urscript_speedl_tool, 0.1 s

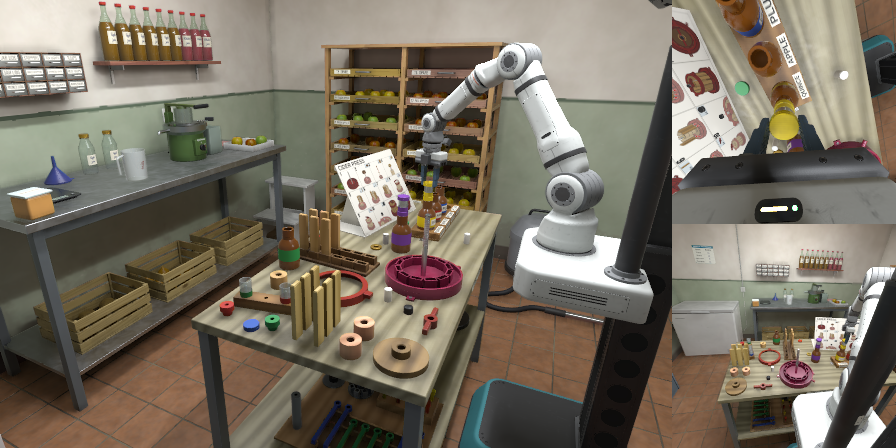R 353 435 1587, 0 100 0, 69 0 -73, 40. Base. Camera 647, 0 35 93, 100 0 0

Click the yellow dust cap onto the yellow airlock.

speedl(in_tool([0.003, 0.003, 0.001, 0.01, 0.02, 0.00]), a=5)
rq_move(134)
set_base([0.000, 0.000, 0.00])
